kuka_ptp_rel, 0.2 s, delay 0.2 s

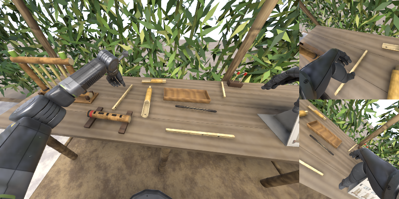R joints 14 107 16 108 99 -69 24, 452 -425 255, 0 0 -100, 100 0 0, 96, tips 15 -12 123, 21 106 124, 4 106 125, -13 107 122, -28 104 102. L joints 92 30 -66 68 50 -86 85, 707 224 116, 11 -31 -94, -69 -71 16, 33, tips 15 -23 124, 21 -71 125, 4 -71 126, -13 -72 122, -28 -74 109. Torso joints 179. Base. Camera 167 4 485, 73 5 -68, 6 -100 -1

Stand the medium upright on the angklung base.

L: PTP_REL {A1 1.67, A2 -4.01, A3 -3.76, A4 -5.67, A5 -1.63, A6 -2.43, A7 5.44}
L: GRIP(34.3)
